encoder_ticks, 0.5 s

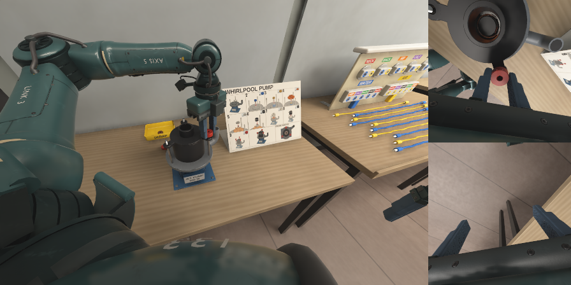R joints -27 133 25 119 -60 65 -138, 382 -279 205, 0 0 -100, 0 100 0, 110. L joints 117 54 -105 111 -73 91 133, 414 231 233, 0 1 -100, 97 -22 0, 28. Torso joints 331. Base. Head 29 41. Camera 103 40 507, 66 36 -66, 48 -88 0
1736,3556,2332,3405,1366,2792,479,110,3378,2657,850,3315,1217,3083,3560,28,331,0,0,2048,2373,2518

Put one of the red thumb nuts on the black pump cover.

1734,3557,2333,3403,1366,2792,478,110,3328,2665,908,3318,1192,3106,2840,16,331,0,0,2048,2373,2518
